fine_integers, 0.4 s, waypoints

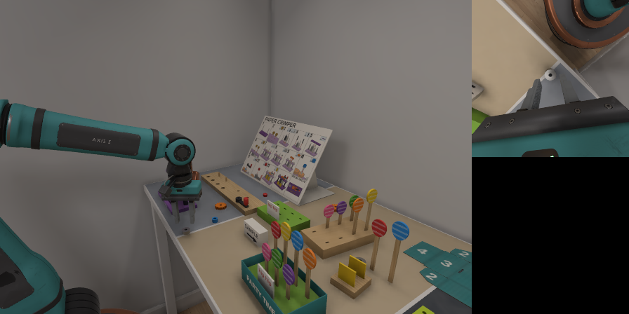R 384 -114 852, 0 0 -100, -60 80 0, 37. Base. Camera -48 -721 1281, 71 63 -31, 66 -75 -4
38408,-11352,85202,9928,-29799,-12,3659,0,0,0

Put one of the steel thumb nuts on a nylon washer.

38363,-11351,81659,9680,-29868,-8,3659,1,0,0
